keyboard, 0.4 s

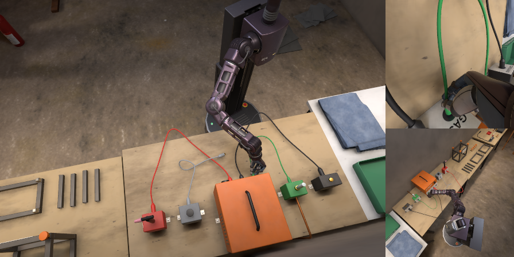R 283 1219 325, -28 68 -68, 83 53 18, 2, tips 14 32 104, 20 44 105, 5 49 105, -8 34 48, -18 35 43. Base. Camera 2123, -3 90 44, 100 3 0

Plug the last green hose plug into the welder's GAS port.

> r2 s7 x2 thumb 0 1 -1 ring 0 1 -1
